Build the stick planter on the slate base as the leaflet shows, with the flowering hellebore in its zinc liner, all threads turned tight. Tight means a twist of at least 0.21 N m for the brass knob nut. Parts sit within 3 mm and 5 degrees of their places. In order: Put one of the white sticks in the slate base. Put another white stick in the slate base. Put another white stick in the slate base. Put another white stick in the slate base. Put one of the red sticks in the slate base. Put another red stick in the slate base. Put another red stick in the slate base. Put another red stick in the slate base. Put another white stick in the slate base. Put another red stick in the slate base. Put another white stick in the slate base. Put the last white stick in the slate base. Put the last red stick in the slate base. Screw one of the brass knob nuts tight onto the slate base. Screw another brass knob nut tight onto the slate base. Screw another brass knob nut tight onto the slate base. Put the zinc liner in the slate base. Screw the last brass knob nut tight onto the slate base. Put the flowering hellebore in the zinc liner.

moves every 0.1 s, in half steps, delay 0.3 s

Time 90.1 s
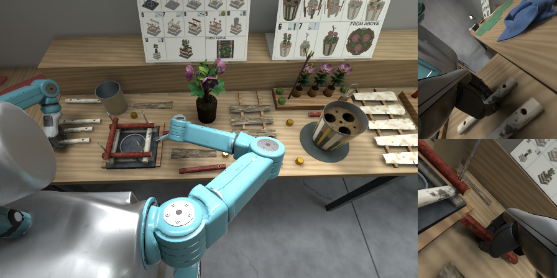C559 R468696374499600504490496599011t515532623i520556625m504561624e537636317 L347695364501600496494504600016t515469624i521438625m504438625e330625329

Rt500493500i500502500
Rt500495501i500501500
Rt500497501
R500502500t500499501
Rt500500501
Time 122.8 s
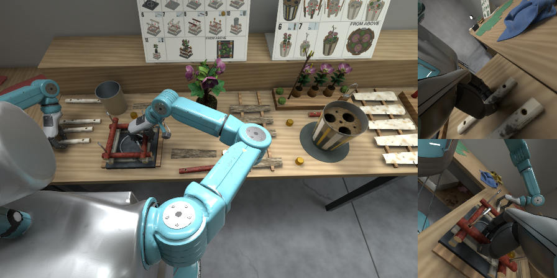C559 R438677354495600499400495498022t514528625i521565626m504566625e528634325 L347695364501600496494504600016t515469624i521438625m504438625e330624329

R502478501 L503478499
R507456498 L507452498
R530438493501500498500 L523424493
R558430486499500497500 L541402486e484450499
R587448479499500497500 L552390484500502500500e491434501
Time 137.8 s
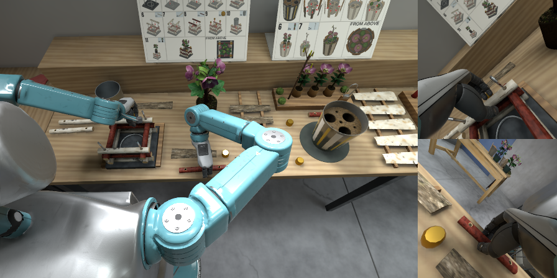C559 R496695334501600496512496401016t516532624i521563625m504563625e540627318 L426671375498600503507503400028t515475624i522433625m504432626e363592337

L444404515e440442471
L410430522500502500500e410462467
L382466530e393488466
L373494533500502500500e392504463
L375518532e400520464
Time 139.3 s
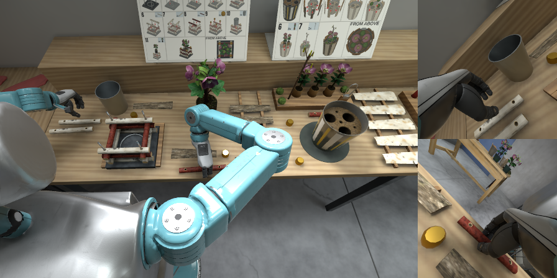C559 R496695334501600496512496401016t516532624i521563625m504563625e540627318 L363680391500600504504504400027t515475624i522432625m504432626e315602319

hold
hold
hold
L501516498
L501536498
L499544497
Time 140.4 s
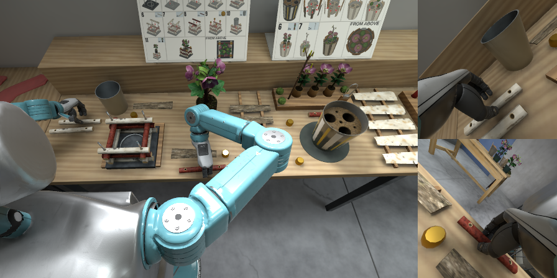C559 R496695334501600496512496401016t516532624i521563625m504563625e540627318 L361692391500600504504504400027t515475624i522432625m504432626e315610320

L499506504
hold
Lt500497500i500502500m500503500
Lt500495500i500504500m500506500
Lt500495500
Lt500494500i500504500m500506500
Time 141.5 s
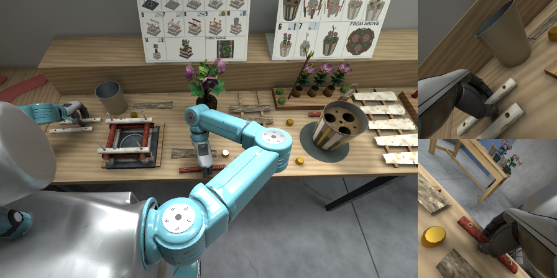C559 R496695334501600497512496401016t515532624i521563625m504563625e540627318 L361695391500600504504504400018t516471625i522438626m504439626e316612320

Lt501486497i499506498m500505499
Lm500505499
Lt500488497i500507498
Lm500506498
hold
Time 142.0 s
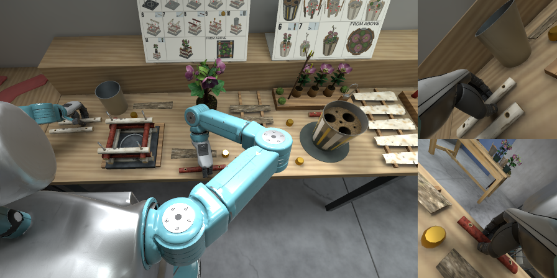C559 R496695334501600497512496401016t516532624i521563625m504563625e540627318 L361695391500600504504504400016t516469625i521438625m504439626e316612320

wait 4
L503478499500502500500e500480500
L506450496500506500500
L517418487500518500500
L529400476500530500500
L537388470500538500500e474450466
L541384467498542499500
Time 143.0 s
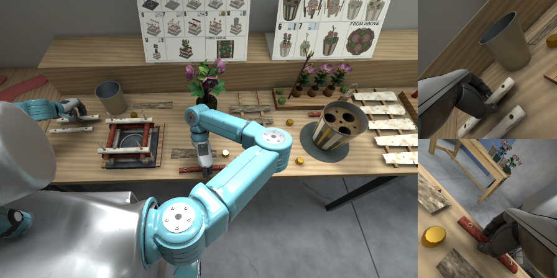C559 R496695334501600496512496401016t515532624i521563625m504563625e540627318 L363685390500600504497504400016t516469625i521438625m504439626e314605318

L541384465498544499500
L544390464498546499500
L553424455498556499500
L565460446498568499500
L570484443498574499500
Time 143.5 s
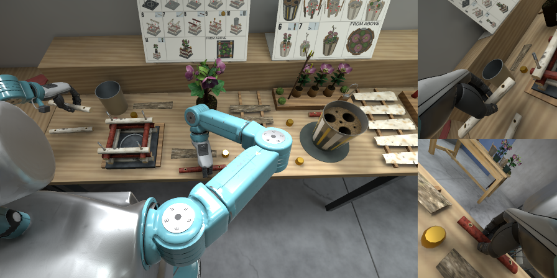C559 R496695334501600496512496401016t516532624i521563625m504563625e539627318 L373656381501600504460504408016t516469625i521438625m504439626e309592310

L572496444498574499500e511506517
L572500442499574497500
L572500442499574497500
L570500443498572499500
L564500448498566499500
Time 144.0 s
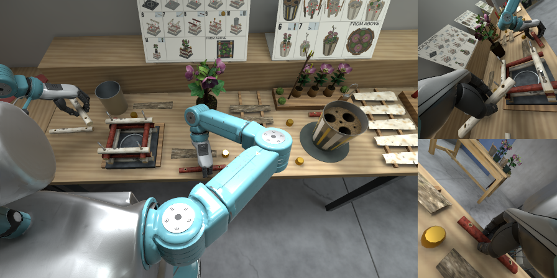C559 R496695334501600496512496401016t516532624i521563625m504563625e540627318 L391650365503600501413503451016t516469625i521438625m504439626e311593312

L550500460498552499500e531510532
L532500473498534499500
L515500486500518500500
hold
hold
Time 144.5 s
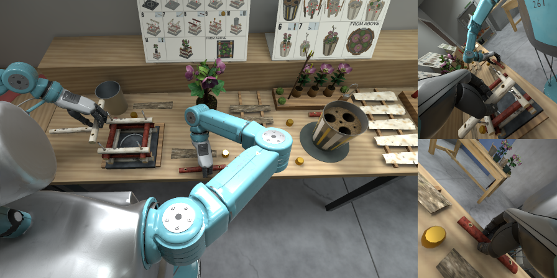C559 R496695334501600496512496401016t515532624i521563625m504563625e539627318 L406650353503600499400503502016t516469625i521438625m504439626e319596321

hold
Lt499489497m501506497
hold
hold
L500506500t501488497m500505498
L499516502503500499500
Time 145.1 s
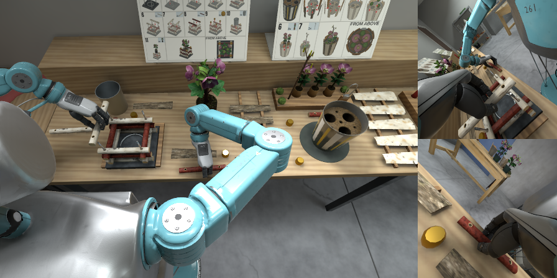C559 R496695334501600496512496401016t516532624i521563625m504563625e539627318 L406650353503600499400503505016t515469625i521438625m504439626e319597322

L497524501503502499500
L497528501
L500532500
L500542500
L500548500t500494498i500503499m500503499
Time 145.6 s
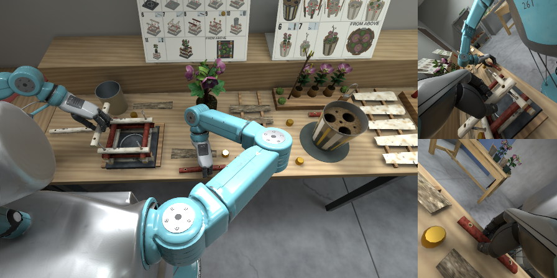C559 R496695334501600496512496401016t516532624i521563625m504563625e539627318 L406655353504600500400504505016t516470625i521438625m504439626e319599322

L500552500t499500500i500501500m500500501
L500540500t500501500i500499500m500499500
Lt500501500i500498500m500498500
L500504500t500502500i500497500m500497499
Lt500502500i500497500m500497500
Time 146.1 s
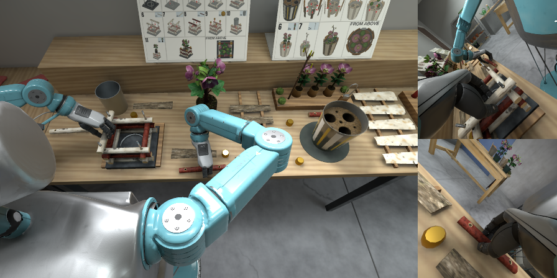C559 R496695334501600496512496401016t516532624i521563625m504563625e539627318 L406666353504600500400504505018t516471625i521438625m504439627e319604323

Lt500504500i500495500m500494500
Lt500503500i500497500m500495500
Lm500497499
L502498501t500499499
L500478500
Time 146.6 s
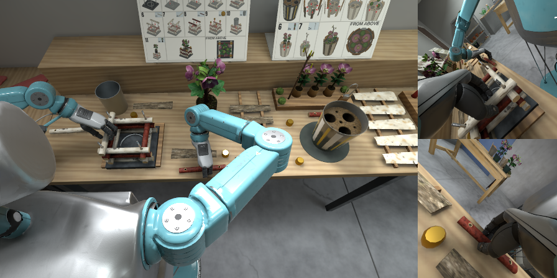C559 R496695334501600496512496401016t515532624i521563625m504563625e539627318 L406667353504600500400504505028t515475625i521432625m504432626e319606323

L495458503500496500500t500499500
L474458514500474500500
L449468527500448500500
L432484534500434500500e450470447
L426494536500428500500e455468447
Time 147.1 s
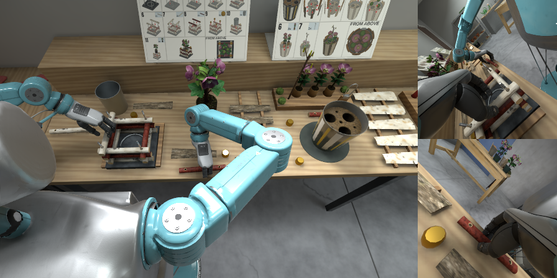C559 R496695334501600496512496401016t515532624i521563625m504563625e539627318 L404660354504600500400504497027t516474624i521432625m504432625e317602321

L426498538500426500500
L426500538500426500500
L426508538500428500500
L426518538500426500500
L426544538500426500500
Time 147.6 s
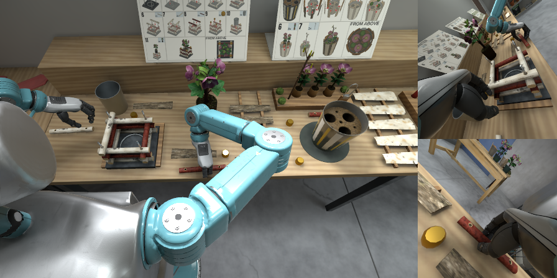C559 R496695334501600496512496401016t515532624i521563625m504563625e540627318 L386658363503600502418504442027t516474625i521432625m504432625e308597310

L426570538500426500500
L428584539499428502500e504536514
L433582536501432503500e508534520
L448564529502446501500e509530518
L464544518502464501500e511522517
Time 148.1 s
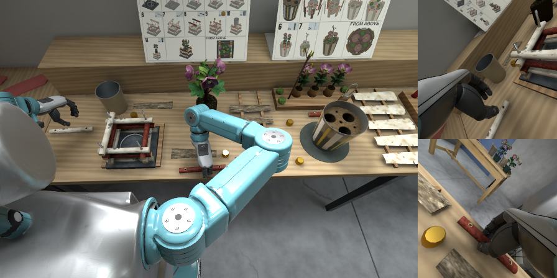C559 R496695334501600496512496401016t516532624i521563625m504563625e540627318 L364671374501600503479503402027t516474625i521432625m504432625e303603305

L482524509499482502500e507510511
L495510503499494502500
Rt500509498i500495499m500497499
L500500500
L500500500500500500500
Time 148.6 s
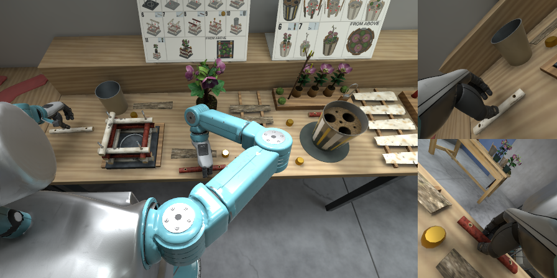C559 R496695334501600496512496401016t515532624i521563625m504563625e540627318 L356682379499600504508504400027t516474625i521432625m504432625e305608308

hold
hold
L500522500
L498542499
L498548499
L500546500t500496500i500502500m500502500
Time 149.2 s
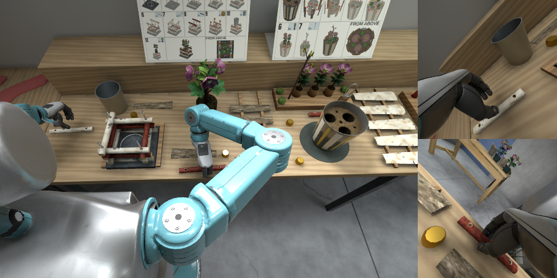C559 R496695334501600497512496401016t515532624i521563625m504563625e540627318 L356683379499600504508504400027t516474625i521432625m504432625e305609309

L501540498t500494500i500505500m500505500
L501532498
L500520500t499495500i500505500m500505500
Lt500499500i500501500m500500501
Lt500495498i500502499m500500499
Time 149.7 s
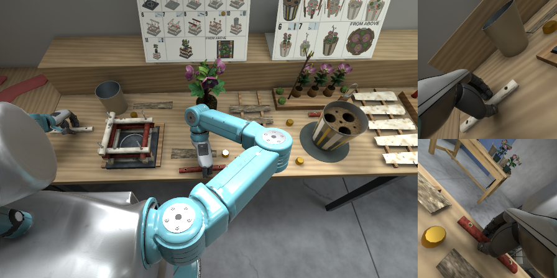C559 R496695334501600496512496401016t515532624i521563625m504563625e540627318 L355694378499600504508504400020t516470625i521435625m504435625e306614310

Lt501491497i500504498m500502498
Lt501488496i499506498m500503498
Lt501490497
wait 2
L500476500e497480497
L500446500
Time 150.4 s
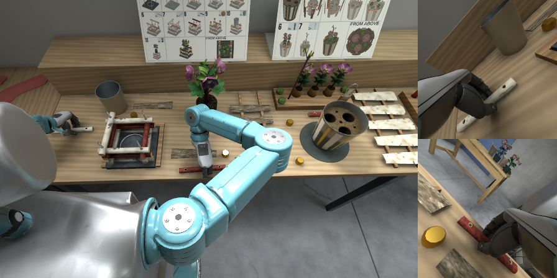C559 R496695334501600497512496401016t515532624i521563625m504563625e540627318 L355695378499600504508504400016t515468624i521437625m504436625e307615311

L499410502
L500386500
L504370499498502499500e487444477
L511370498498506499500e492442480
L539384490500522500500e502448488
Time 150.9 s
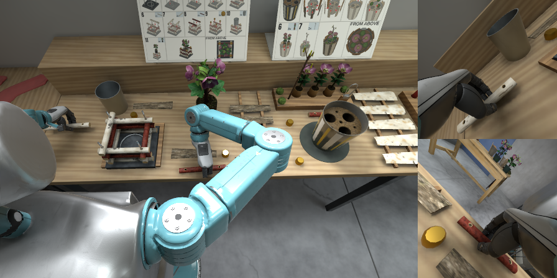C559 R496695334501600496512496401016t515532624i521563625m504563625e540627318 L355681379499600504508504400016t515468624i521437625m504436625e304607307

L572406480500540500500
L601444471499556502500
L619478466497566501500
L626496465498570499500e536486542
L629500463501572498500e541488546
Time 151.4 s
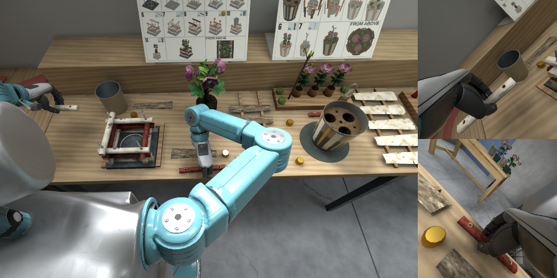C559 R496695334501600497512496401016t515532624i521563625m504563625e539627318 L366652375500600504487504401016t515468624i521437625m504436625e305595306

L629502463501572498500e552488552
L629502463498572499500e564496560
L628502465498572499500e572504560
L628502465501570498500e581510561
L625502467501568498500e589520560
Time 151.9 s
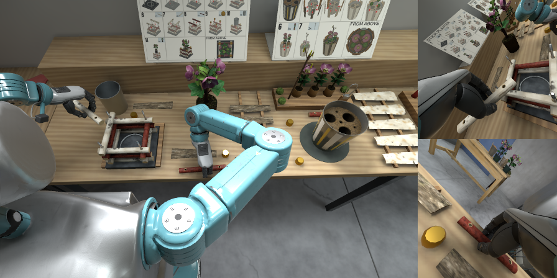C559 R496695334501600497512496401016t515532624i521563625m504563625e539627318 L397651366502600503434504425016t515468624i521437625m504436625e315592316

L618498468501566498500e591530554
L591500474499552497500e576526538
L559500482501534498500e551522524
L529500491501516498500e526512511
hold
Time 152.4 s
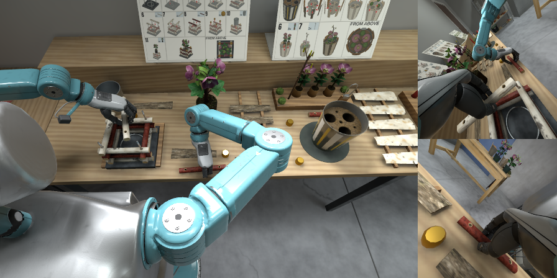C559 R496695334501600497512496401016t515532624i521563625m504563625e540627318 L430651357503600501402503480016t515468624i521437625m504436625e337595332

hold
hold
hold
hold
hold
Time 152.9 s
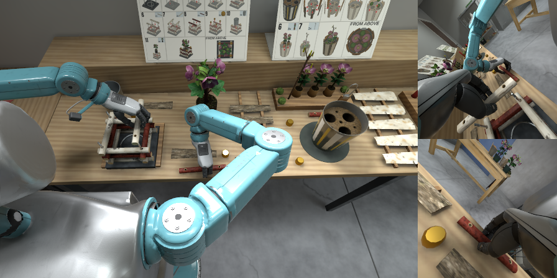C559 R496695334501600497512496401016t515532624i521563625m504563625e539627318 L438651354504600500400504495016t515468624i521437625m504436625e344598335

hold
L499502502
hold
L499500502
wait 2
L500506500502502501500
L500516500
L501524498
